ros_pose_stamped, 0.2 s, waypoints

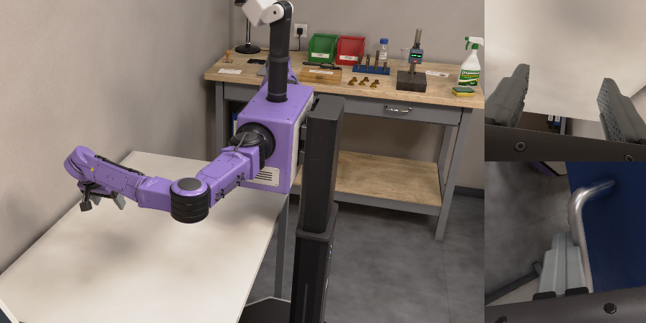R 261 -374 37, 0 50 -87, -1 87 50, 0. L 457 365 338, 1 -50 -86, 100 2 0, 71. Base. Camera -304 1505 1159, 26 -85 -46, -95 -30 2
right_pose: {position: {x: 0.2606, y: -0.3745, z: 0.0371}, orientation: {x: 0.003, y: -0.966, z: -0.260, w: 0.000}}
right_gripper: {position: 0.0000}
left_pose: {position: {x: 0.4574, y: 0.3651, z: 0.3375}, orientation: {x: 0.677, y: 0.688, z: -0.182, w: 0.185}}
left_gripper: {position: 0.0708}
base: {forward: 0.0000, left: 0.0000, turn_left: 0.000}

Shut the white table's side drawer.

right_pose: {position: {x: 0.2601, y: -0.3911, z: 0.0422}, orientation: {x: 0.002, y: -0.968, z: -0.251, w: 0.002}}
left_pose: {position: {x: 0.4575, y: 0.3657, z: 0.3373}, orientation: {x: 0.677, y: 0.688, z: -0.183, w: 0.186}}
base: {forward: -0.0001, left: 0.0000, turn_left: 0.000}
